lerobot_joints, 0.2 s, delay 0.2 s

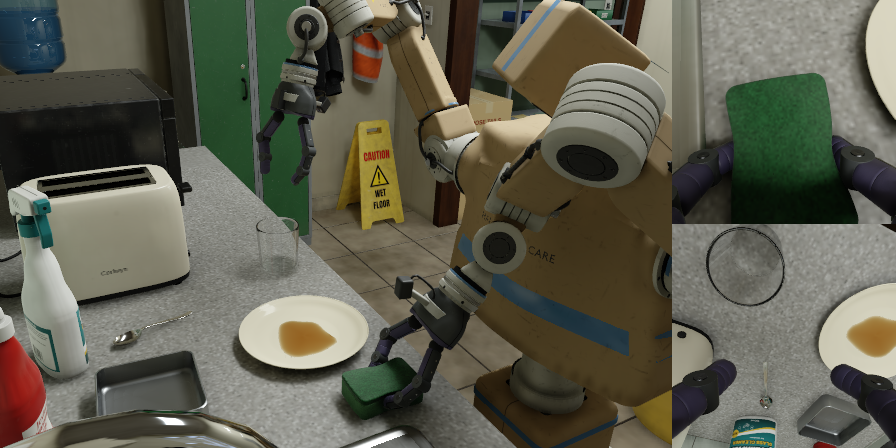R joints -5 147 37 107 -62 49 42, 378 -308 213, 27 11 -96, -36 93 0, 59, tips 0 -38 146, 0 38 147. L joints 136 -9 -110 130 -68 -14 -51, 378 50 23, 63 -9 -77, -14 -99 0, 45, tips 0 32 146, 0 -30 147. Torso joints 405. Camera 719 584 531, -41 -82 -40, -90 44 1
{"right_j1.pos": -5.1, "right_j2.pos": 146.6, "right_j3.pos": 37.1, "right_j4.pos": 106.5, "right_j5.pos": -62.1, "right_j6.pos": 49.4, "right_j7.pos": 41.6, "right_grip.pos": 47, "right_thumb_x.pos": 0.0, "right_thumb_y.pos": -38.4, "right_thumb_z.pos": 145.9, "right_index_x.pos": 0.0, "right_index_y.pos": 37.6, "right_index_z.pos": 146.5, "left_j1.pos": 136.2, "left_j2.pos": -8.8, "left_j3.pos": -109.7, "left_j4.pos": 129.8, "left_j5.pos": -68.3, "left_j6.pos": -13.9, "left_j7.pos": -50.6, "left_grip.pos": 36, "left_thumb_x.pos": 0.0, "left_thumb_y.pos": 31.9, "left_thumb_z.pos": 146.0, "left_index_x.pos": 0.0, "left_index_y.pos": -30.0, "left_index_z.pos": 146.9, "t1.pos": 405.0}

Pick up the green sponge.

{"right_j1.pos": -5.1, "right_j2.pos": 146.5, "right_j3.pos": 37.1, "right_j4.pos": 106.6, "right_j5.pos": -62.1, "right_j6.pos": 49.4, "right_j7.pos": 41.7, "right_grip.pos": 48, "right_thumb_x.pos": 0.0, "right_thumb_y.pos": -39.0, "right_thumb_z.pos": 146.5, "right_index_x.pos": 0.0, "right_index_y.pos": 38.0, "right_index_z.pos": 146.6, "left_j1.pos": 137.7, "left_j2.pos": -7.1, "left_j3.pos": -108.1, "left_j4.pos": 130.2, "left_j5.pos": -68.2, "left_j6.pos": -12.6, "left_j7.pos": -52.4, "left_grip.pos": 23, "left_thumb_x.pos": 0.0, "left_thumb_y.pos": 25.6, "left_thumb_z.pos": 144.8, "left_index_x.pos": 0.0, "left_index_y.pos": -19.8, "left_index_z.pos": 144.8, "t1.pos": 405.0}
